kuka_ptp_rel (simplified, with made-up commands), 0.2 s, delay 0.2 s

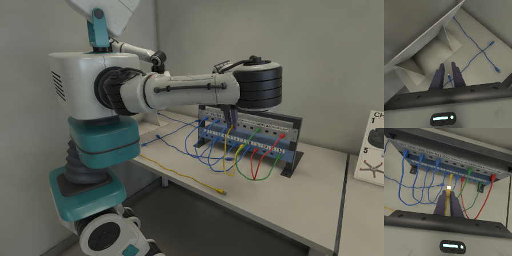R joints 106 64 -103 124 -102 64 -138, 486 -213 221, 46 20 -87, 38 -92 -1, 13. L joints 120 49 -117 115 -97 98 -49, 451 340 239, 17 47 -87, 94 -34 0, 23. Torso joints 342. Base. Camera -152 -754 530, 58 73 -36, 78 -62 0

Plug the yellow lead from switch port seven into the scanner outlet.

R: PTP_REL {A1 -1.88, A2 -5.20, A3 -1.13, A4 -8.00, A5 0.04, A6 -2.56, A7 -0.89}
R: GRIP(0.2)
L: PTP_REL {A1 0.44, A2 0.13, A3 0.21, A4 -0.07, A5 0.36, A6 0.33, A7 -0.35}
SET_torso({t1 -4.0})
